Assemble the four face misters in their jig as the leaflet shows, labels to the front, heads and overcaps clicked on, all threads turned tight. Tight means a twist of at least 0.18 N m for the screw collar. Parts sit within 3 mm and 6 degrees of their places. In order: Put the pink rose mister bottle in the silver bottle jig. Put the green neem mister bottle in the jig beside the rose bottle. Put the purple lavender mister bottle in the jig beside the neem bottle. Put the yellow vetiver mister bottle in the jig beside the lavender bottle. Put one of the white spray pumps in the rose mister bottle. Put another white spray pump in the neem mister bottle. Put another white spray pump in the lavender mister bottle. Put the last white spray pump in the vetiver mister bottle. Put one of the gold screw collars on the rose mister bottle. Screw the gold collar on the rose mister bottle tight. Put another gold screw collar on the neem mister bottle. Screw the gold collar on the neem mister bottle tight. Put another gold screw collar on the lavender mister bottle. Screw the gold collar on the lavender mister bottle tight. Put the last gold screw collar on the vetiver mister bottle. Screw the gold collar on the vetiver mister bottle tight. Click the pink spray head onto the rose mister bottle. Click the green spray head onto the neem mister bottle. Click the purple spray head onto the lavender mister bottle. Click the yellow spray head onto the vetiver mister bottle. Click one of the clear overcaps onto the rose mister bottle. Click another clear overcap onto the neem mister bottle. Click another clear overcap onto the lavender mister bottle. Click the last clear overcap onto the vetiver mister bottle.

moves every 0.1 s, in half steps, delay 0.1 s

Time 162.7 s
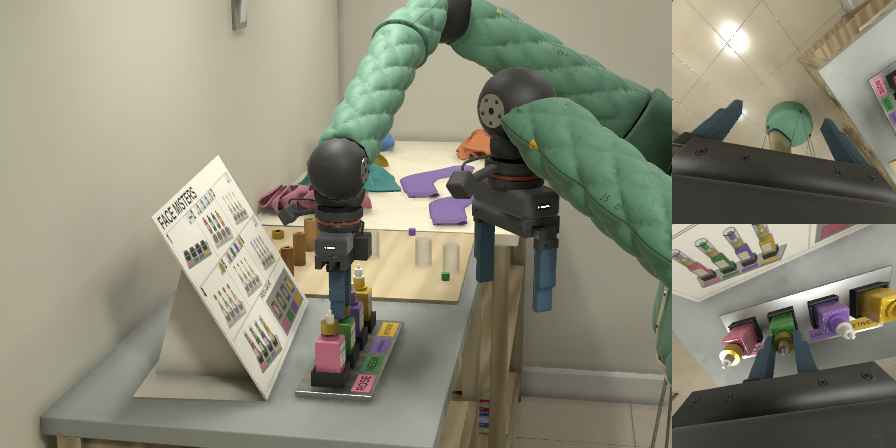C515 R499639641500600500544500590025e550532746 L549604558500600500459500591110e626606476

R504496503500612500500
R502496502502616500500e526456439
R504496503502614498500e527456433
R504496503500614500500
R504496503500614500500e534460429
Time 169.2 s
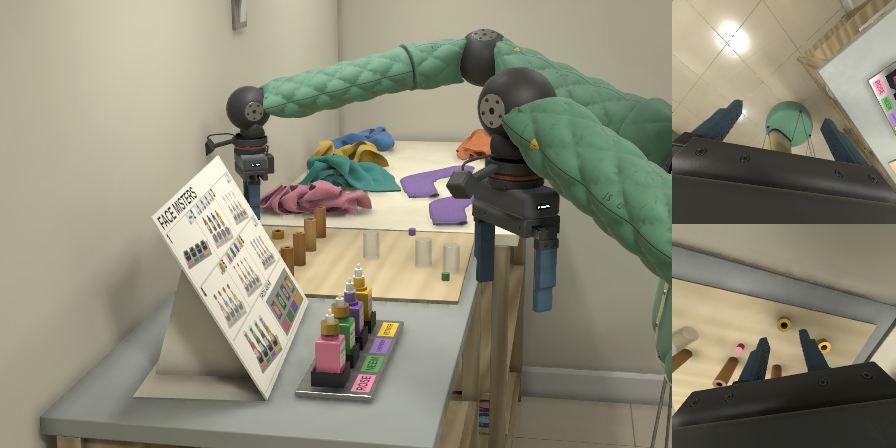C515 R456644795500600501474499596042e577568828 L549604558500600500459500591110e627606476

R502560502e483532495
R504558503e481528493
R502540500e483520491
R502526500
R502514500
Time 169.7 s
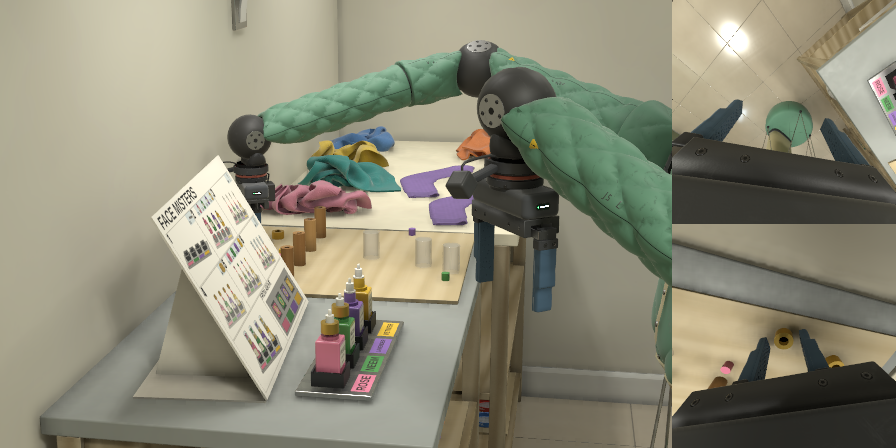C515 R456657795500600501474500596042e575573828 L549604558500600500459500591110e627606476

hold
hold
R502496502498500500460
R502498502498500500460
R502498502500500500460
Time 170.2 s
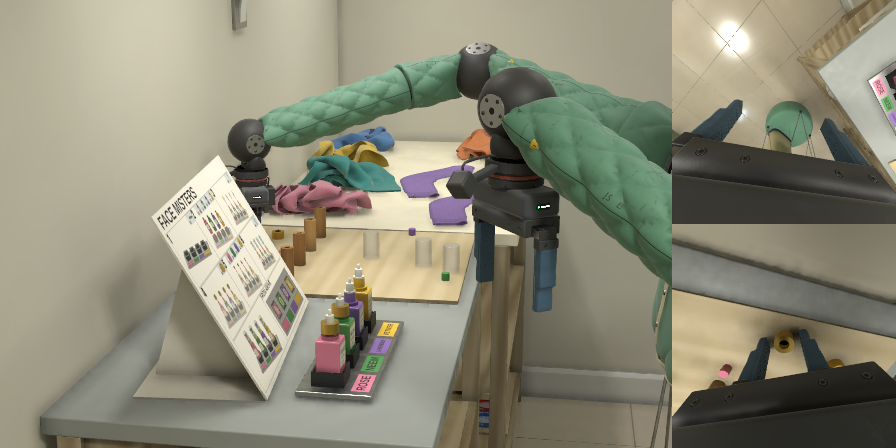C515 R456658795500600500474500596042e575574828 L549604558500600500459500591110e627606476

hold
R504496501500500500475
hold
hold
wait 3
R502484502
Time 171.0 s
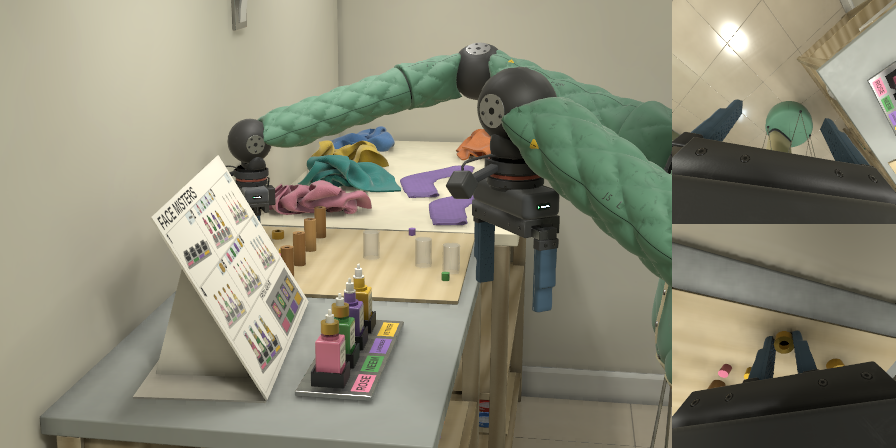C515 R456658795500600500474500596025e575573828 L549604558500600500459500591110e627606476

R502468498500496502500
R509452479500486502500
R519450457500472500500e496480489
R527456435500454498500e492478485
R528466426500442500500
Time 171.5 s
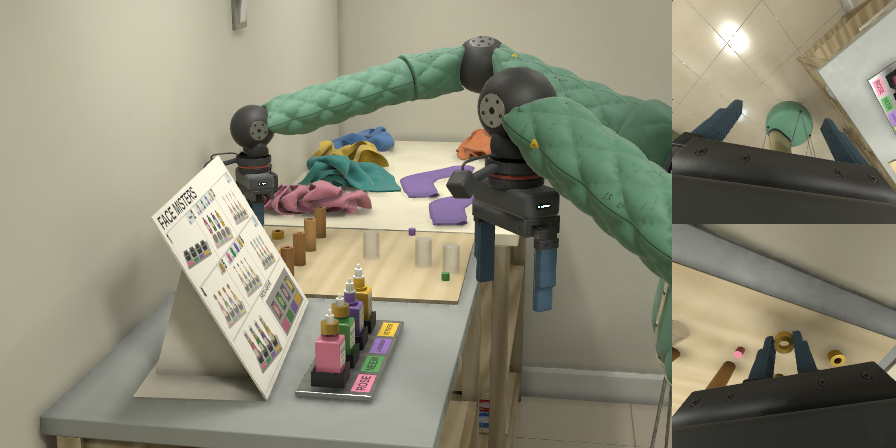C515 R458648787500600500456500590025e576568828 L549604558500600500459500591110e627606476

R531476420500434500500
R531478420500432500500e484498485
R532480418498430498500e484496483
R532478416498430500500e481496481
R532478416498430500500e481498481
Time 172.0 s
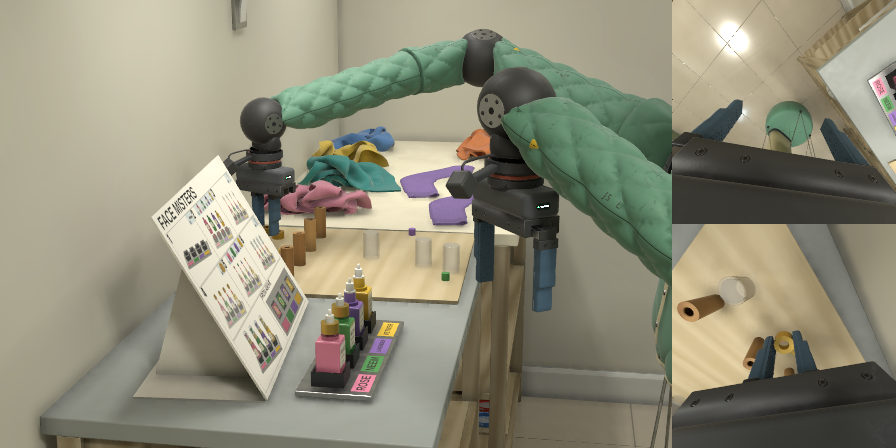C515 R466643765500600500412500548025e575566826 L549604558500600500459500591110e627606476

R532478416500430500500e479498478
R534480416500428500500e477500478
R532480418500430500500e476500476
R531478420498432500500e474498473
R531478420498430500500e472500471
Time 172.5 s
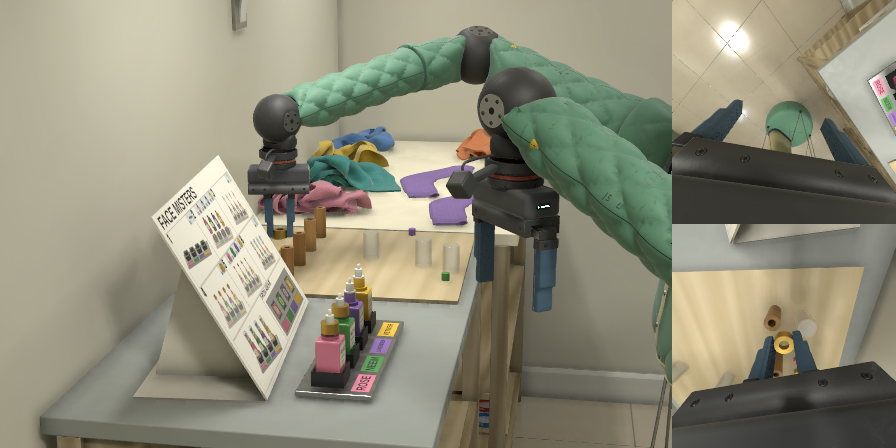C515 R473638743500600500401500486025e572564822 L549604558500600500459500591110e627606476

R534478418500428500500e470504471
R534480416500428500500e467504466
R532480418500432500500e467500464
R532480418498432500500e468500462
R532480418500430500500e466502460
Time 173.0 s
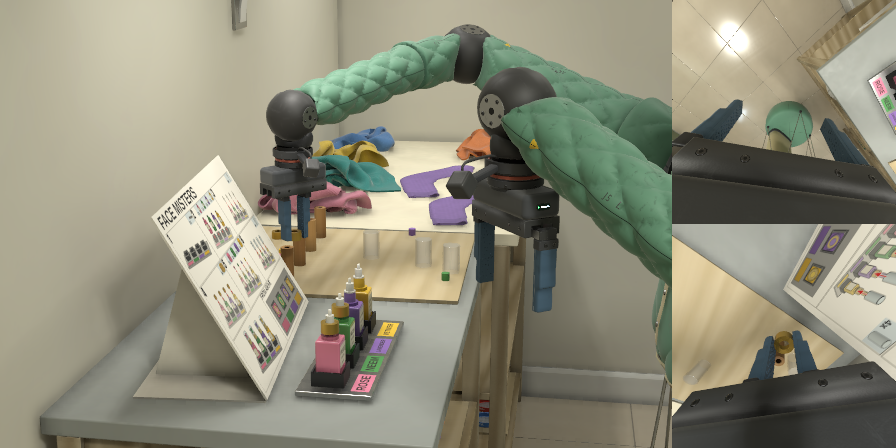C515 R481633721500600500428500430025e566563815 L549604558500600500459500591110e627606476

R532478418500428500500e464504458
R532478418500430498500e463504455
R534478418498430498500e463504453
R534480418498430500500e463506451
R531480420498430500500e466502450
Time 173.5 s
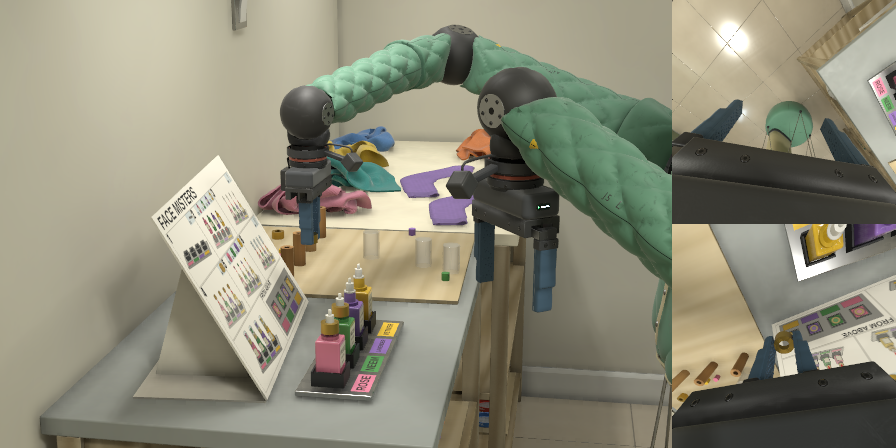C515 R489628700500600500485500401025e558562805 L549605558500600500459500591110e627606476

R531478420500430500500
R532478416500430500500
R532478416498430500500e463510443
R534480418498430500500e465506442
R533480420500432500500e465508440
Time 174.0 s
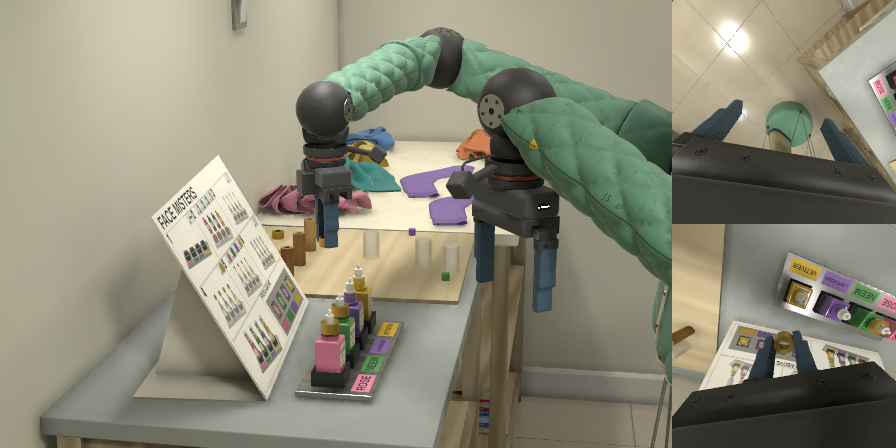C515 R496623678500600500547500411025e550562792 L549604558500600500459500591110e627606476

R533484420500432500500e464512435
R528490426498438500500e468512438
R524498437498446500500
R519508457500458500500
R512514476500470500500
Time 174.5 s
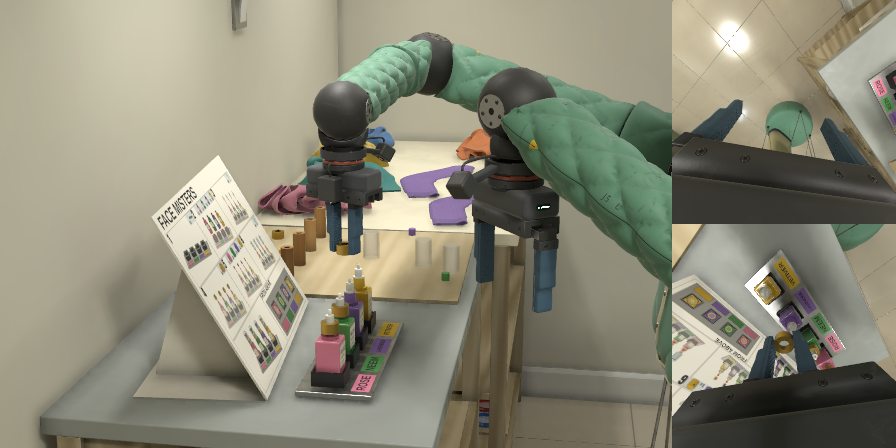C515 R502622660501600501584500446025e543564780 L549604558500600500459500591110e626606476

R506510491498484500500
hold
hold
R504498501
hold
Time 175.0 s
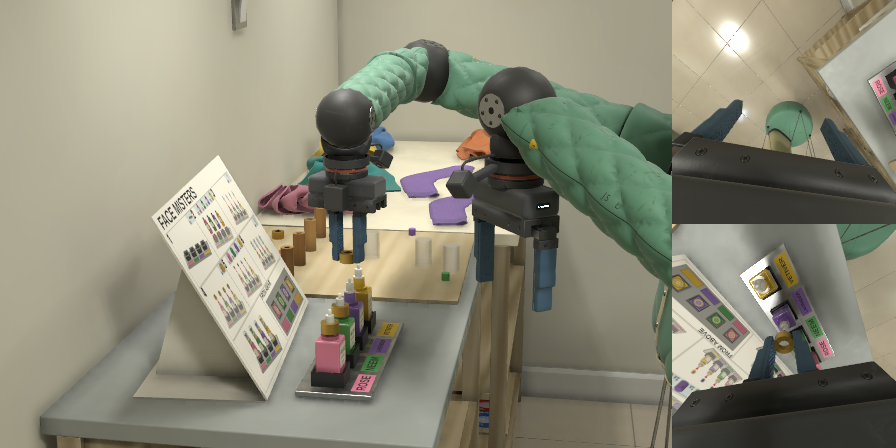C515 R503624659501600500588499452025e542566779 L549604558500600500459500591110e626606476

hold
R502496502
hold
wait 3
R504506503
R504518503
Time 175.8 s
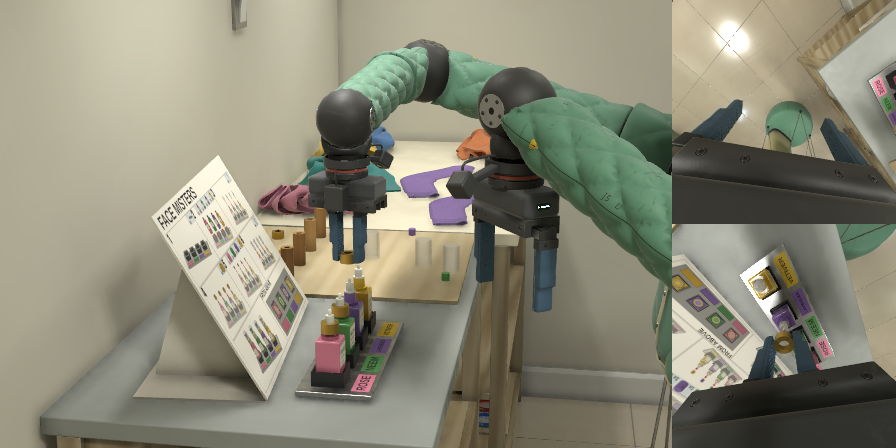C515 R503624659501600500588499452025e542567779 L549604558500600500459500591110e626606476

R504534503e491516490
R504542503
R504536503500500502500
R502528502
R502516500
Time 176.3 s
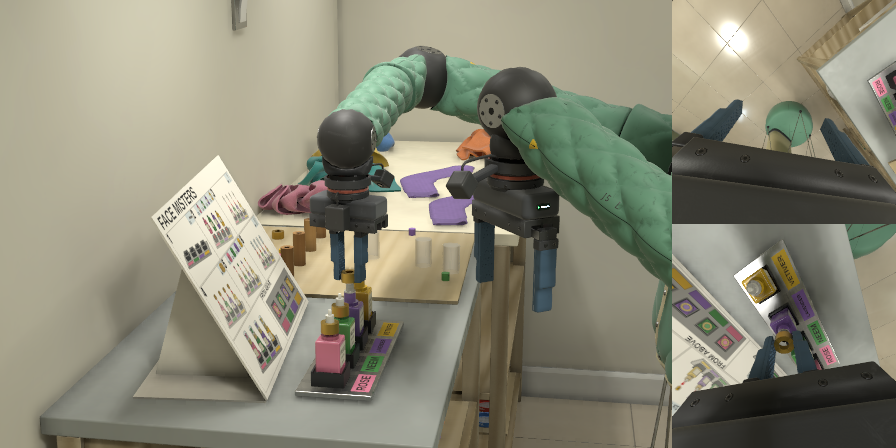C515 R503633659500600500588500452025e541571779 L549604558500600500459500591110e626606476

R502510500
R502508502
R502506502
hold
hold
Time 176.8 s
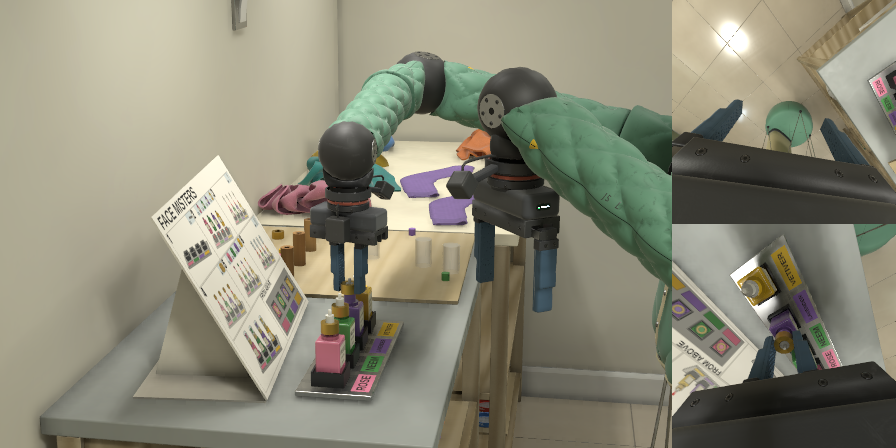C515 R503636659500600500588500452025e541572779 L549604558500600500459500591110e626606476

hold
R504500501
R504504503500508500500
R502502502500546500500e498494489
R502498502500588500500
R502498500500610500500e502474486
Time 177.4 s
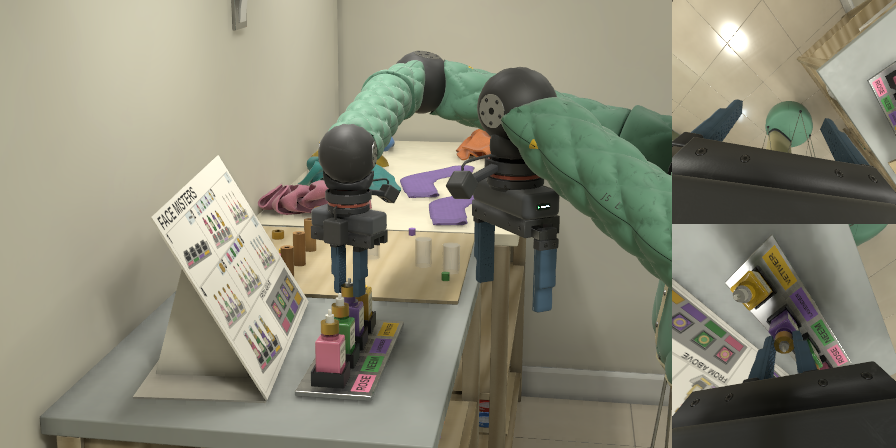C515 R503637659500600500569500427025e541570779 L549604558500600500459500591110e626606476

R502498502500614500500
R502498502500616500500e503468482
R502498502502616500500
R502498502502616500500e505464481
R502498502500616500500
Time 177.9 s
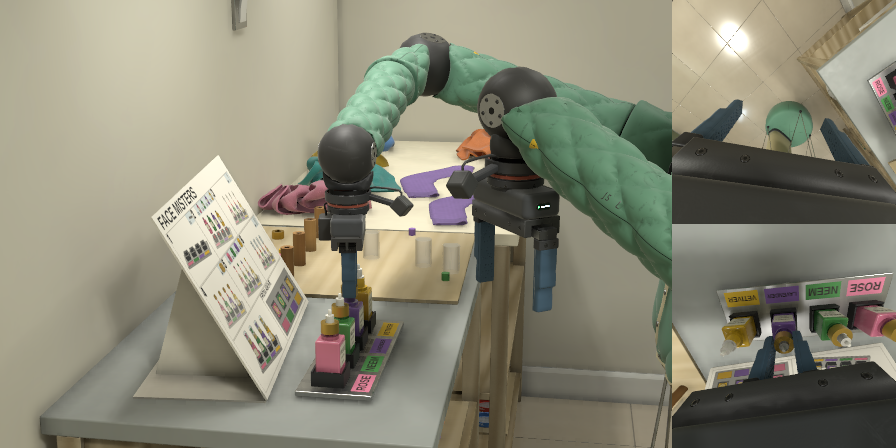C515 R503637659501600500474500404025e543561777 L549605558500600500459500591110e626606476

R502498502500616502500e506466479
R502498502502612500500e506464477
R502498502502616500500
R502498502500616500500e508462475
R502498502500614500500
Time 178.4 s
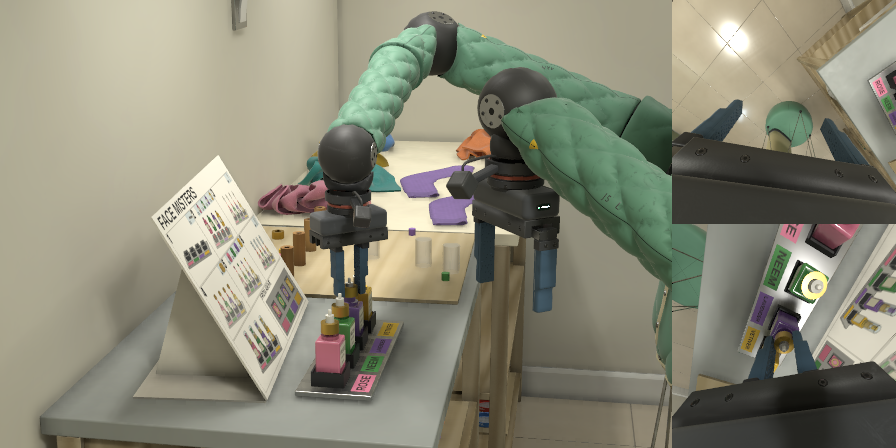C515 R503637659500600500403500474025e547551774 L549604558500600500459500591110e626606476

R504498503500614500500e511458471
R504498503502614500500
R504498503502614500500e512456465
R502498502500616500500e512454461
R502498502500614500500
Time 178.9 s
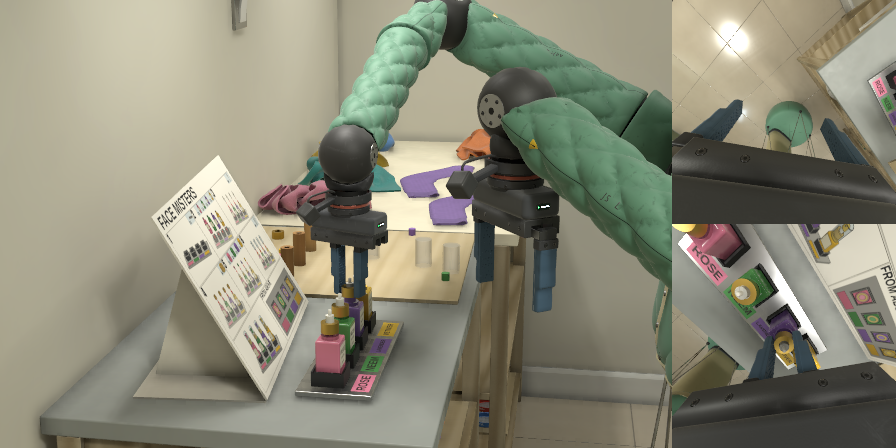C515 R503637659500600500428500570025e551538768 L549604558500600500459500591110e626606476

R504498503502614500500e515454456
R504498503502616500500e521448449
R502498502500614500500
R502498502500614500500e521452445
R502498502500614500500
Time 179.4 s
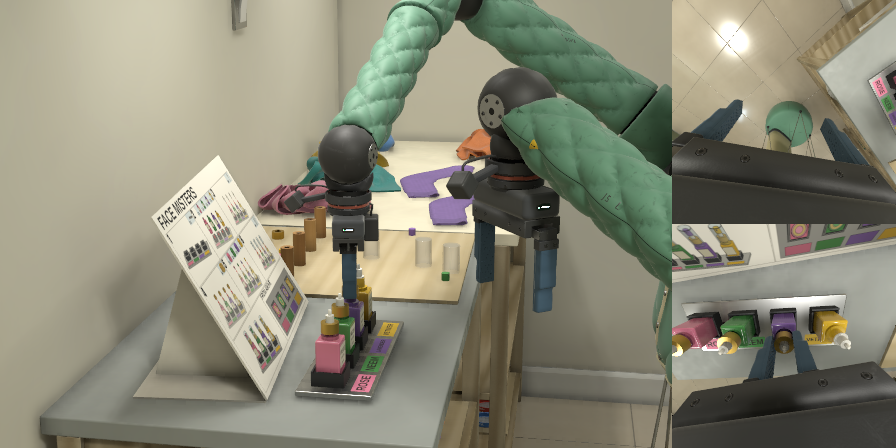C515 R503638659500600500523500597025e558524758 L549604558500600500459500591110e626606476

R504498503502614500500e525448431
R504498503502614500500
R504498503502614500500e531454424
R502498502502616500500
R502496502502608500500e532462418
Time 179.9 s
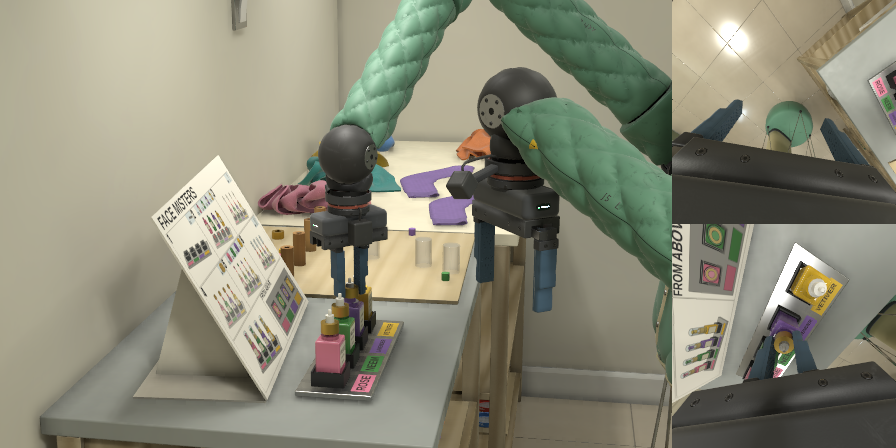C515 R503638659500600500596500529025e567510741 L549604558500600500459500591110e626606476

R502496502500566500500
R502496502500526500500
hold
hold
R504496503500500502510
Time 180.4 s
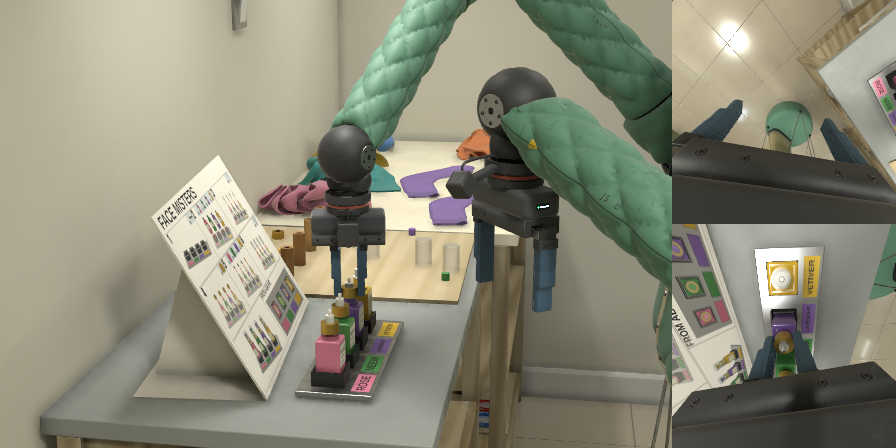C515 R503638659501600500600499500025e570506736 L549604558500600500459500591110e626606476

R504496501502500502509
hold
hold
R502498502500492500500
R502500502500454500500e455548551
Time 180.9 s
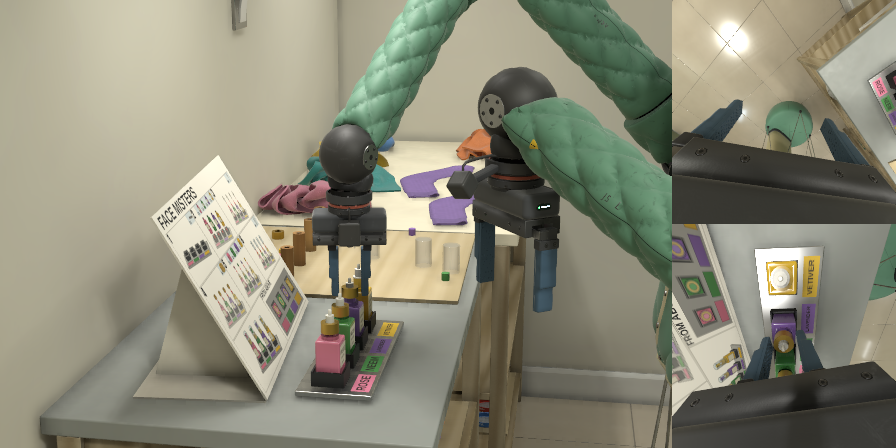C515 R503638659500600500600500501034e571506735 L549604558500600500459500591110e626606476

R502498502500414500500
R499500504498394500500e443570574
R502498502500388500500
R504496499500388500500e453566549
R504496499500386500500e456568546
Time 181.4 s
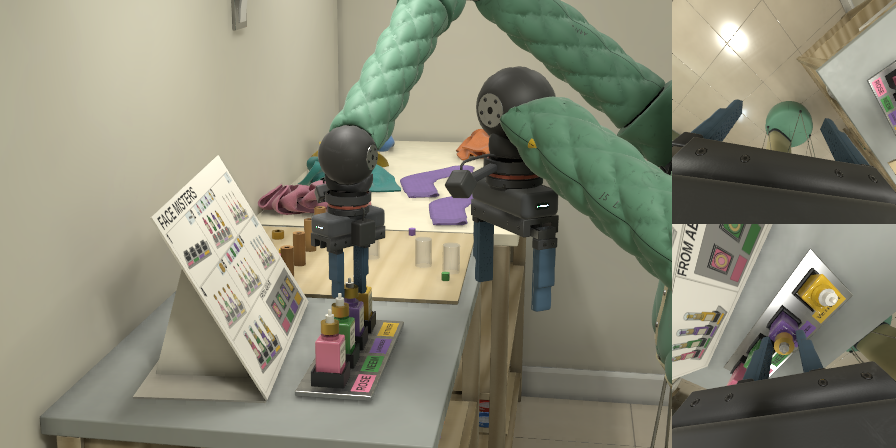C515 R503638659500600500562500579034e560521755 L549604558500600500459500591110e626606476

R502498500500386500500e459566540
R502500502500390500500
R504500503500388498500e464566533
R504498503500388498500e470562525
R502498500500386500500
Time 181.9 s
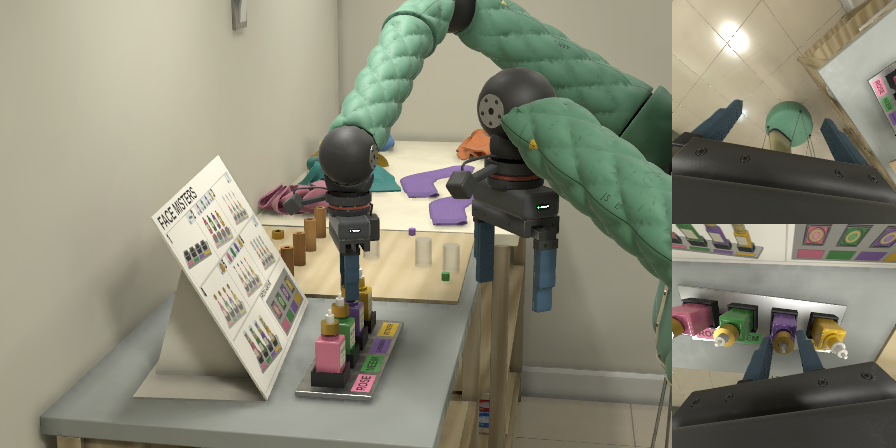C515 R503638659500600500465500594034e552535766 L549604558500600500459500591110e626606476

R502498500500388500500e472560522
R502498502500386500500e475554516
R502496500500386500500
R504498503500390500500e475558514
R504500503500388500500e478552511
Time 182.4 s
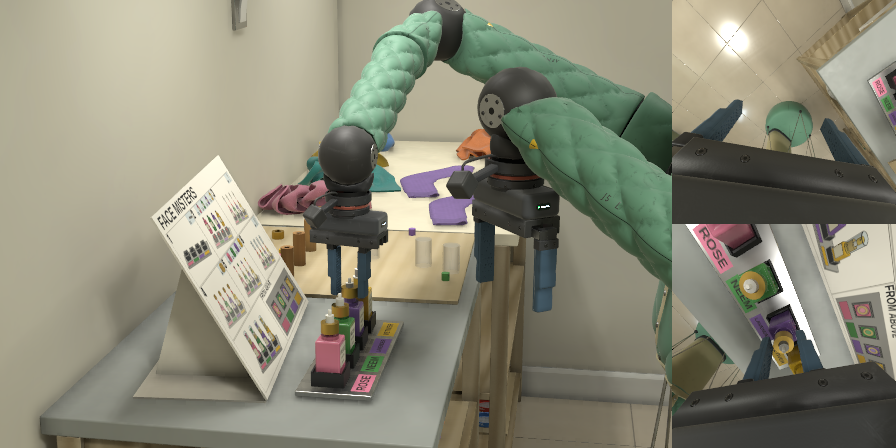C515 R503638659500600500402500521034e547549773 L549604558500600500459500591110e626606476

R502498502500386500500e481548507
R502498500500388500500e481548505
R502498500500390500500e483548505
R502498500500388500500e483546503
R502498502500388500500e485544504
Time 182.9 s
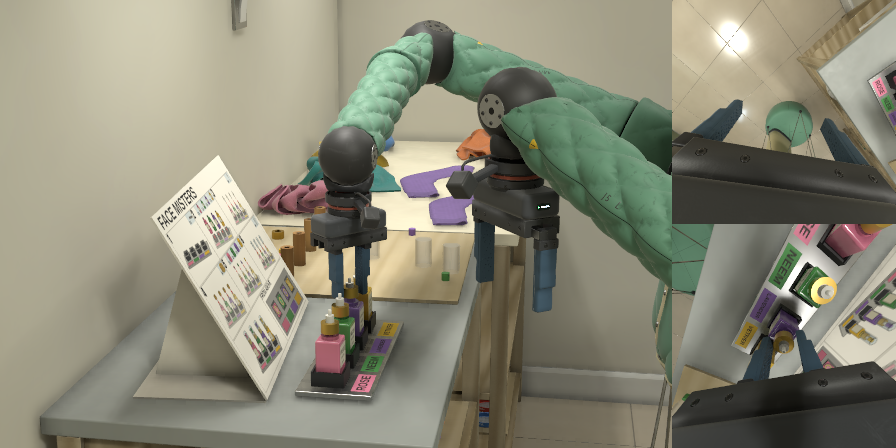C515 R503638659500600500431500427034e544560776 L549605558500600500459500591110e626606476

R504498503500396500500
R504498501500434500500
R502498500500476500500
Re495502491
R504498501500500500466
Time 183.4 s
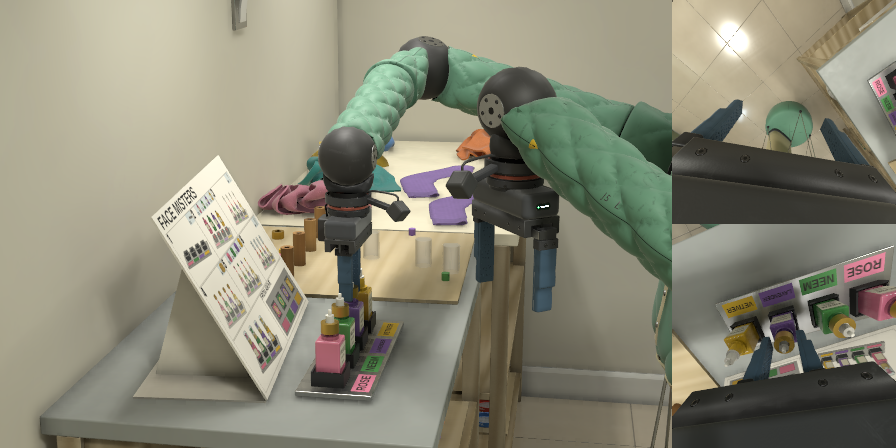C515 R503638659500600500474500403034e542565778 L549604558500600500459500591110e626606476

hold
hold
hold
R502496502498508500500
R502498502500546500500e500492490
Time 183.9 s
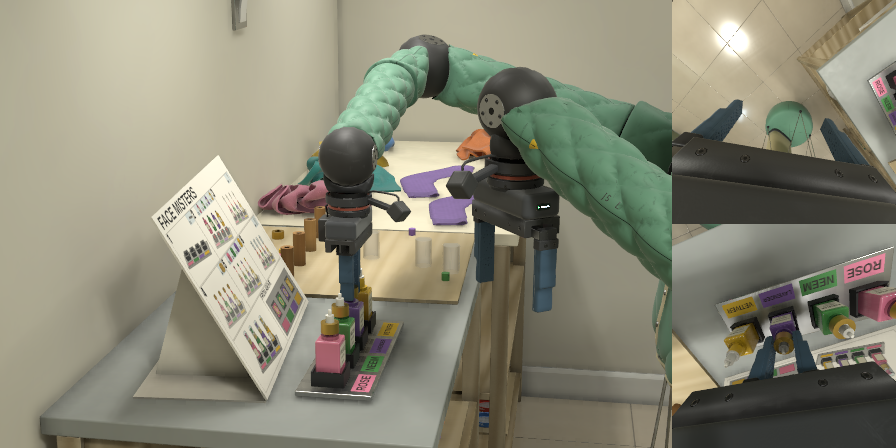C515 R503638659500600500473500404025e543564778 L549604558500600500459500591110e626605476

R502498502500586500500
R502498502500608500500e505470483
R502498502500614500500
R502498502502614500500e506464479
R502498502502612500500
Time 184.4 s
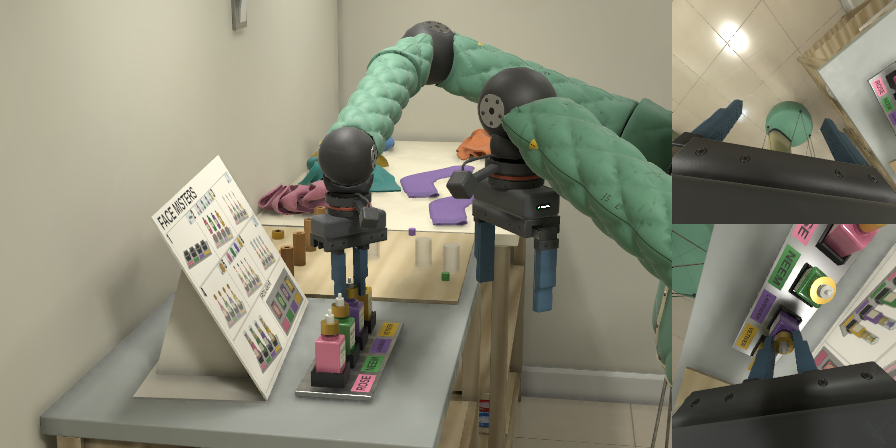C515 R503638659500600500408500462025e545556775 L549604558500600500459500591110e626606476

R502498502500614500500e508460475
R502498502500614502500
R502498502502614502500e511458471
R502498502502612500500e509460469
R502498502500614500500e512456465
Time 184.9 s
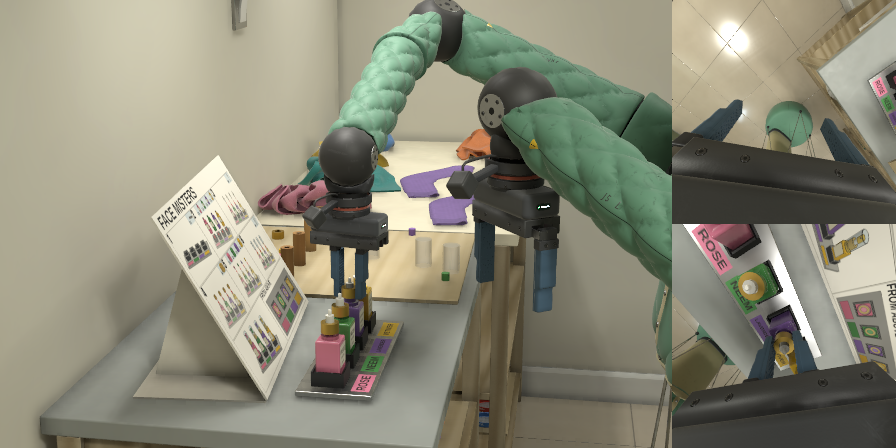C515 R503638659500600500419500559025e549544770 L549604558500600500459500591110e626606476

R502496502500612500500
R504496503500616500500e514454462
R504496503502616500500
R504496503502614500500e518450450
R502496502502612500500
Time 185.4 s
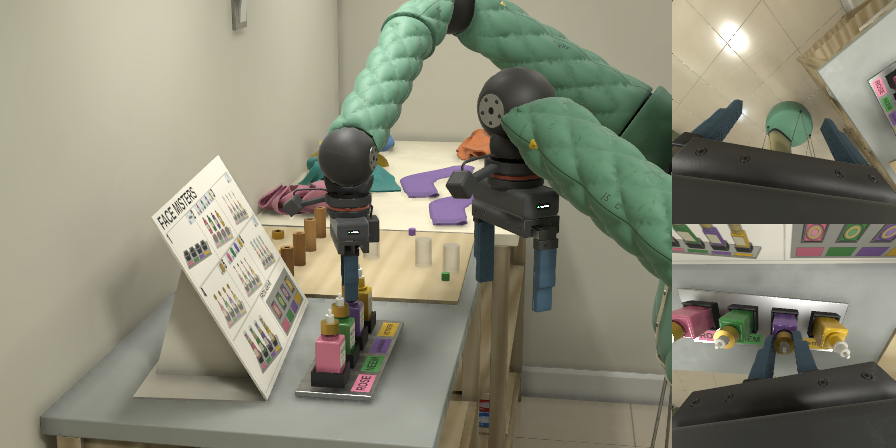C515 R503638659500600500509500600025e554530763 L549604558500600500459500591110e626605476

R502496502502612502500e521450445
R502496502502612502500e524448439
R502496502500614500500e527450433
R504496503500612500500
R504496503500614500500e528456428
